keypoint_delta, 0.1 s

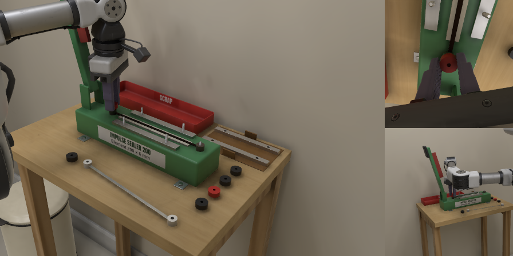R -169 396 804, 0 100 0, -19 0 -98, 23. Base. Camera 487, 2 49 87, 100 -5 0

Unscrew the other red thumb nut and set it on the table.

R500500500486500478513501522 B500500500
